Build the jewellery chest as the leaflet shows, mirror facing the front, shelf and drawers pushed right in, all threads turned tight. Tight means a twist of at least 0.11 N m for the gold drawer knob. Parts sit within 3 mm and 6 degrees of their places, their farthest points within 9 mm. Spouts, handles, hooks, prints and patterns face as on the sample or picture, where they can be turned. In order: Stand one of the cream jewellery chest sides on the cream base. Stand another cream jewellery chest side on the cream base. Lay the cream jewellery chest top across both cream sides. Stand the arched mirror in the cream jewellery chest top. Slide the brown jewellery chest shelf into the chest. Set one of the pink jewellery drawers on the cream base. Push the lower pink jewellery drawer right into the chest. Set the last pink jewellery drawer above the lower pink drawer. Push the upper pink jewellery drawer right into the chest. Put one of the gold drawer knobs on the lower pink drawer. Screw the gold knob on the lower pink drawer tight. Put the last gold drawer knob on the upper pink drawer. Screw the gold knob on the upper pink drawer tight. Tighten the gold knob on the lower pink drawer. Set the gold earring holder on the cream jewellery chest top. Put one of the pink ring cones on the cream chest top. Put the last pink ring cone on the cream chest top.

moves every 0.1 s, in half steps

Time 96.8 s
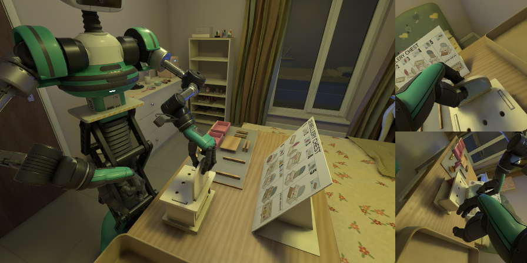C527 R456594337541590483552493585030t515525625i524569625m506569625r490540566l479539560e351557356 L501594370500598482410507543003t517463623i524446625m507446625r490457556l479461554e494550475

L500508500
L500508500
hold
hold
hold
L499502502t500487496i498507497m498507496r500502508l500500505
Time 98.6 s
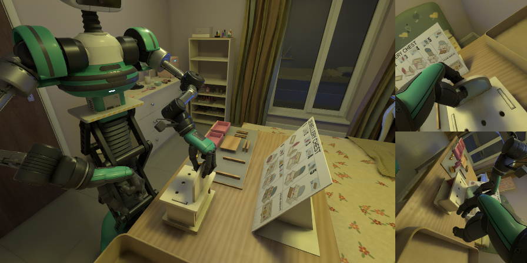C527 R456594337541590483552493585030t515525625i524569625m506569625r490540566l479539560e351557356 L501598370500598482410508542001t517462623i524446625m507447625r490457556l478458551e493552475

L501508502
L499504502500500500500
L499502502
hold
hold
L500498500500500500500
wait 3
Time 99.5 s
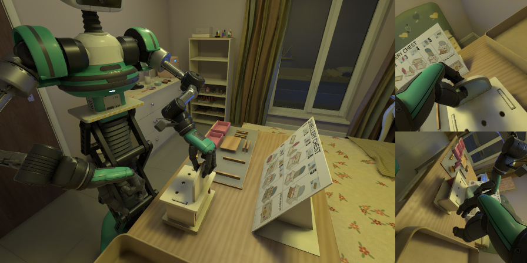C527 R456594337541590483552493585030t515525625i524569625m506569625r490540566l479539560e351557356 L501598370500598481410508543001t516463624i524446625m507447625r490457556l478458551e493552475

L500500500t502476490i497512495m498512494
Lt500496499i499502499m500502499
Lt500501500i500499500m500499500
Lt500501500i500499500m501499500
Lt500501500i500498500m500498500
Lt500502500i500498500m500498500
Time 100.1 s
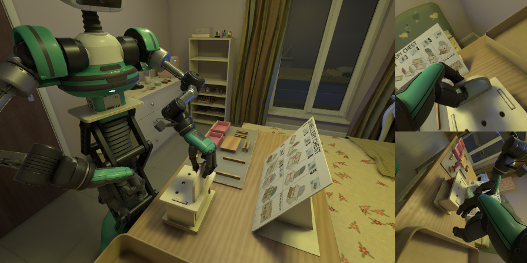C527 R456594337541590483552493585030t515525625i524569625m506569625r490540566l479539560e351557356 L501598370500598481410508543007t516466624i524443626m507444626r490457556l478458551e493552475

Lt500507499i500492499m500490499r500501502l500501502
Lt499512500i500488500m500487500r500503504l501502503
Lt499508500r500502506l500501502
Lm499495500r500501503l501501505
Lr500500502
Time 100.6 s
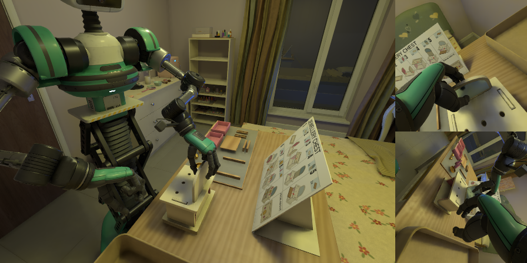C527 R456594337541590483552493585030t515525625i524569625m506569625r490540566l479539560e351557356 L501598370500598481410508543029t515475624i524431625m507431626r490460562l478460555e493552475

Lr500500502l500501504
hold
Lr500500502l500500502
L499494502r500500502
L499482502r500500502
L500464500
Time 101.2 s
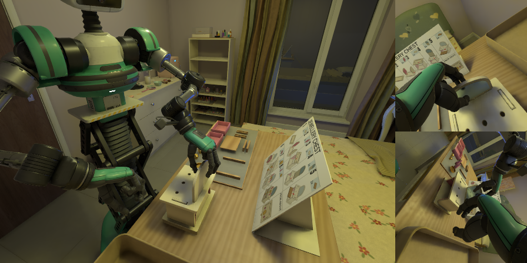C527 R456594337541590483552493585030t515525625i524569625m506569625r490540566l479539560e351557356 L501595371501598481410509542030t515476624i524431626m506431625r490460565l478461560e493551475

L500446500r500500501
L500440500
L500446500
L498462499
hold
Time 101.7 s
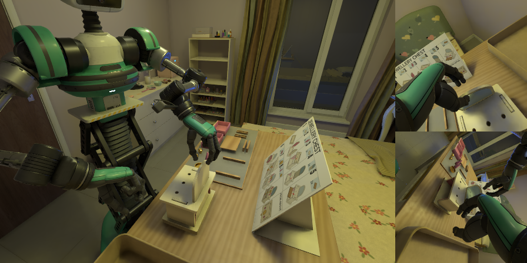C527 R456594337541590483552493585030t515525625i524569625m506569625r490540566l479539560e351557356 L501583371501598481410509543030t515476624i524431626m506431625r490460566l479461560e495548475

L500494500
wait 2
Lt500501501i500499500
Lt499507502i500492502m500496501r500501503
Lt499519502i499479502m500484502r500503518l501503510
Lt500529500i498470500m499473502r498483545l500495533
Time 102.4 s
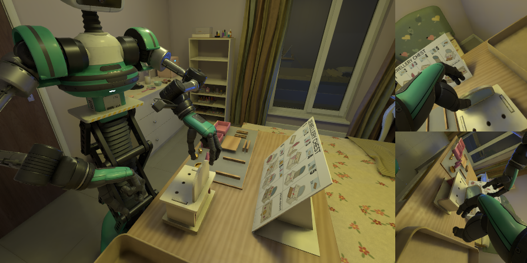C527 R456594337541590483552493585030t515525625i524569625m506569625r490540566l479539560e351557356 L501583371501598482410508543056t514489626i523415628m506420627r490463579l479463567e495547474

Lt501528497i497474496m498470499r496445551l496466547
Lm498479498r498440535l491437531
Lt500508498r500453509l492446509
Li500498500r501479498l498471495
Lr500490498l501491496
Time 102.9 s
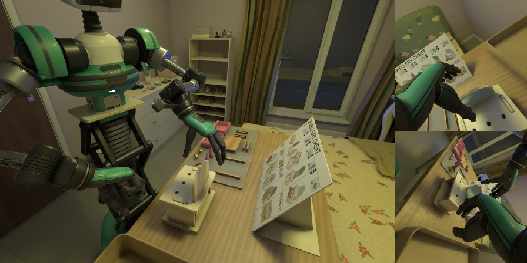C527 R456594337541590483552493585030t515525625i524569625m506569625r490540566l479539560e351557356 L501583371501598482410508543096t515512623i521394624m504394626r488396622l472400605e495547474

Ll501494497
R499500502499500502500t500502500i500499500 L500500506t500496501i500506501m500504499r500504500l500501500
R497500503498494501500t501507499i500498500m500498500r500500499l500500499 L503498519502498501500t500495501i500505501r500505500
R494502507493486502500t500502500i500499500m500499500r499500500l501500500 L509496542504498499500i500504501m500504500e516494531
R492502512489478503500t500504500i500499500m500499500r499500500 L516492569504498499500r500501500e524492556
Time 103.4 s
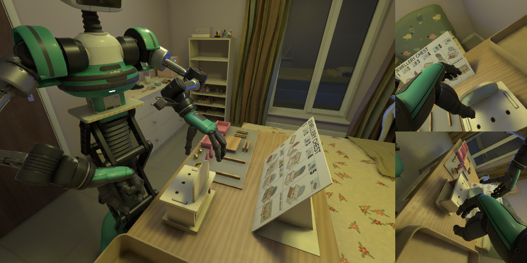C527 R455594338540590483547496588024t515529624i524568625m506568625r490540566l479539559e351556356 L502583376501599483410508542093t515507624i521399625m504399625r488398622l472400604e497547478

R489502518484472504500t500498500i500498500m500498500r500500501 L521492589506498500500e527494576
R488502520482468503500 L524492602506498500500e524494587
R486504519482466505500t500498500i500499500 L527498607508500500500e520492595
R487504517482466505500 L532508604508500500500e515490597
R486506519482466505500 L537520601508498502500e507490597
